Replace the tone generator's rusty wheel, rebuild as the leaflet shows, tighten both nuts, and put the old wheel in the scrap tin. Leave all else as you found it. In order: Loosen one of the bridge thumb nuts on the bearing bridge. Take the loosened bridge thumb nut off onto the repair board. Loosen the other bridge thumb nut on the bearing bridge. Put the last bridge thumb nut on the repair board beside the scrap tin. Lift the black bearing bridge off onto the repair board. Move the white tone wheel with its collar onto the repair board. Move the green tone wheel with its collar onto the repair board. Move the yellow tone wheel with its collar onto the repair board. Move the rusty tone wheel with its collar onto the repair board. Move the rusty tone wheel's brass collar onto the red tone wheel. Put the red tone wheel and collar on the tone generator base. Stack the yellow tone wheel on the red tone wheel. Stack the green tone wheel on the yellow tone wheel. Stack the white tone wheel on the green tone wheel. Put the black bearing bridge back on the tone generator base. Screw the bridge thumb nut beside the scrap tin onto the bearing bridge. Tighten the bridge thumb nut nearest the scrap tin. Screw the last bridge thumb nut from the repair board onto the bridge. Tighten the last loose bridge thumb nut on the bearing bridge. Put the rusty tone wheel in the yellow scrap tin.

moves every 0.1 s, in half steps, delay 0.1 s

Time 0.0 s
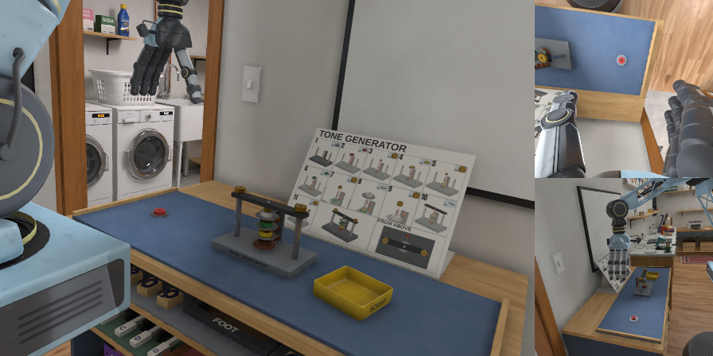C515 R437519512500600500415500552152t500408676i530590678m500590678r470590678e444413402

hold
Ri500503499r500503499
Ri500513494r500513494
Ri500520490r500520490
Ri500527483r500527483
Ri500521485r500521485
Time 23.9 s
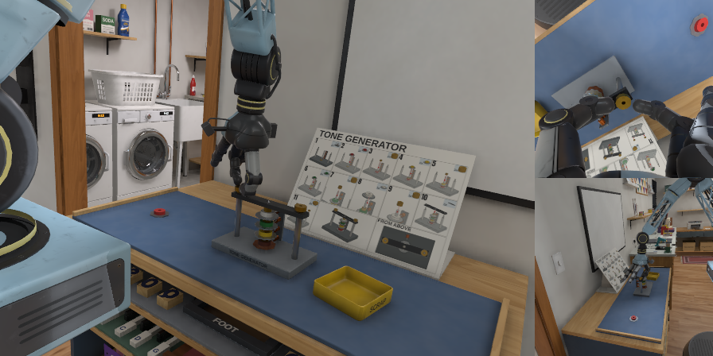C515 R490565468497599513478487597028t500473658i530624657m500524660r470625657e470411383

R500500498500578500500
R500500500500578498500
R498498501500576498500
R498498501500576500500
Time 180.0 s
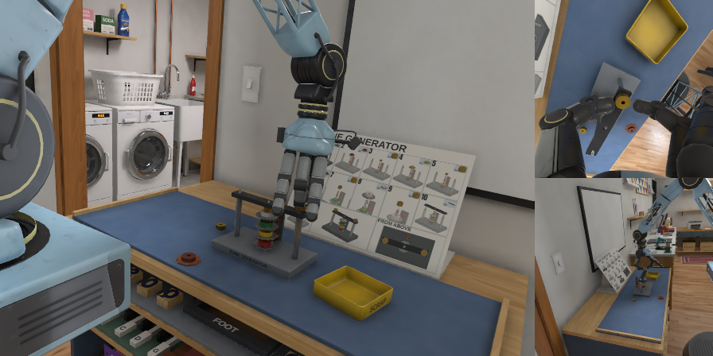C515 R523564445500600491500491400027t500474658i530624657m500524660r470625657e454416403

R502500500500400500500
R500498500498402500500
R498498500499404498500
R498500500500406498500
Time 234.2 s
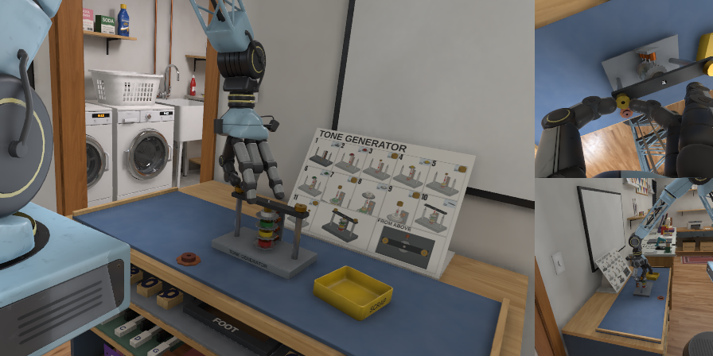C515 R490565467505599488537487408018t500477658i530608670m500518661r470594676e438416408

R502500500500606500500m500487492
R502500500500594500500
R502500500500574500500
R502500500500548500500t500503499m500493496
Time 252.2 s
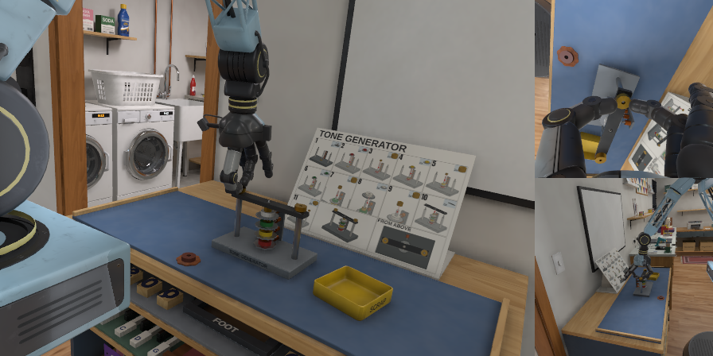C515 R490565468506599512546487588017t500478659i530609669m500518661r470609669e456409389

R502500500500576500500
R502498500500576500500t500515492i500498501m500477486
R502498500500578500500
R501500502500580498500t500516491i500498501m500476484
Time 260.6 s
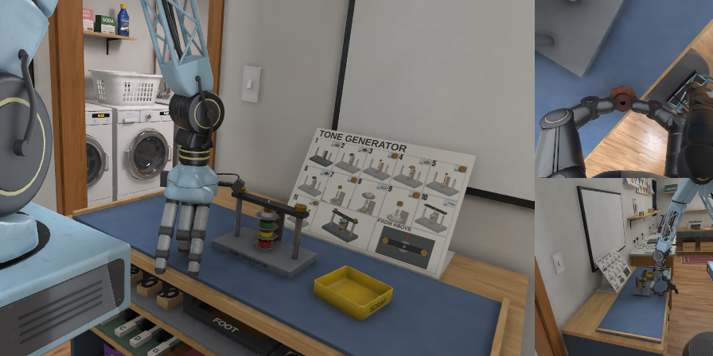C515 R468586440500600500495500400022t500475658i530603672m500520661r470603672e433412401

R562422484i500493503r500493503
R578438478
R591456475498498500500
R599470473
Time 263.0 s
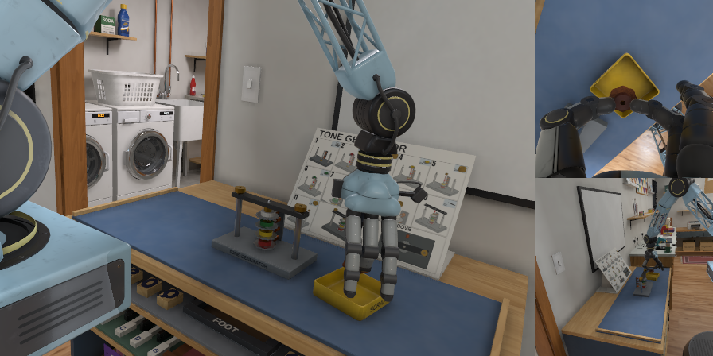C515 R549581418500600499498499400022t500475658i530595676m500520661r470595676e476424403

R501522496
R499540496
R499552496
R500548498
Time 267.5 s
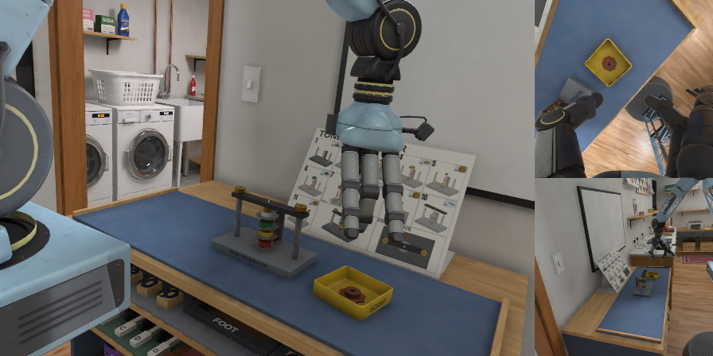C515 R541551405500600500498500400070t500452675i530623659m500546677r470623659e456406381

hold
hold
hold
hold
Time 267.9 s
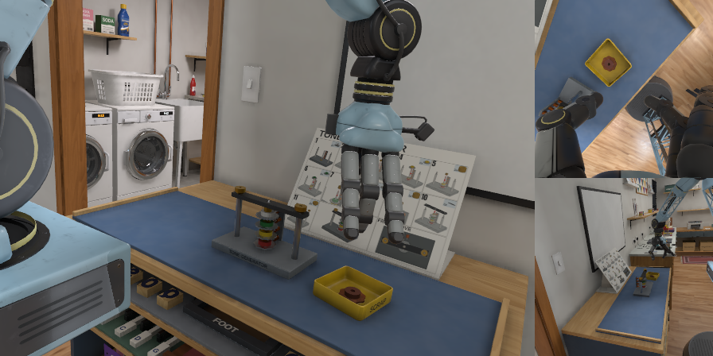C515 R541551405500600500498500400070t500452675i530623659m500546677r470623659e456406381

done
